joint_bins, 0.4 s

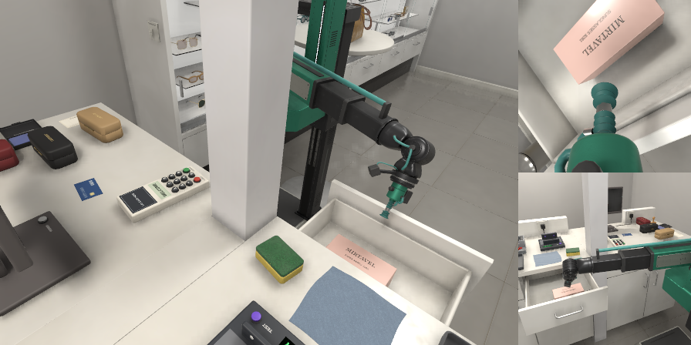R joints -75 87 109 109 -30 -79 108, 327 674 911, 51 0 -86, -42 -87 -25, 40. Torso joints 619. Camera 1032 824 1507, -61 -52 -60, -67 74 4

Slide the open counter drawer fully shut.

98 120 125 125 64 119 165 255 128
